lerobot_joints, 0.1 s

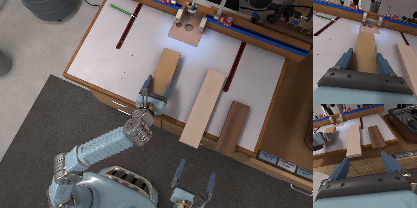R joints -66 -25 -15 92 -61 75 -146, 406 -276 1078, 88 -1 -47, -1 -100 0, 94. L joints -42 36 10 48 -69 66 -129, 642 -39 1046, 91 6 -41, 7 -100 0, 69. Torso joints 254. Camera 357 -171 1952, 22 12 -97, 40 -92 -2
{"right_j1.pos": -65.9, "right_j2.pos": -25.4, "right_j3.pos": -15.2, "right_j4.pos": 92.3, "right_j5.pos": -60.8, "right_j6.pos": 75.4, "right_j7.pos": -146.3, "right_grip.pos": 100, "left_j1.pos": -41.5, "left_j2.pos": 36.3, "left_j3.pos": 9.6, "left_j4.pos": 47.8, "left_j5.pos": -68.9, "left_j6.pos": 65.8, "left_j7.pos": -129.2, "left_grip.pos": 73, "t1.pos": 254.3}

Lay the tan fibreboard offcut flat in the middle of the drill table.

{"right_j1.pos": -65.9, "right_j2.pos": -25.5, "right_j3.pos": -15.1, "right_j4.pos": 92.3, "right_j5.pos": -60.8, "right_j6.pos": 75.5, "right_j7.pos": -146.2, "right_grip.pos": 100, "left_j1.pos": -39.7, "left_j2.pos": 41.3, "left_j3.pos": 11.1, "left_j4.pos": 40.4, "left_j5.pos": -67.1, "left_j6.pos": 62.8, "left_j7.pos": -134.7, "left_grip.pos": 50, "t1.pos": 254.3}
